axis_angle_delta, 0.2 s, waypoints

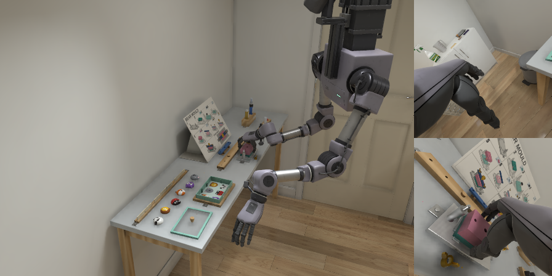R 379 -402 47, 0 -34 -94, 84 -52 18, 74, tips 15 2 124, 25 91 125, 5 91 125, -11 40 66, -27 38 59. L 590 425 118, 2 0 -100, -74 -67 -1, 96, tips 15 12 123, 26 -105 124, 5 -106 125, -16 -106 122, -40 -102 103. Base. Camera 867 1490 1048, -12 -90 -43, -99 14 -2

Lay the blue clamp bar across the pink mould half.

right position: 0.0 0.0 0.9; gripper: 7.4; thumb: 0.0 0.0 0.0; index: 0.0 0.0 0.0; middle: 0.0 0.0 0.0; ring: 0.0 0.0 0.0; little: 0.0 0.0 0.0
base: 0.0 0.0 0.0
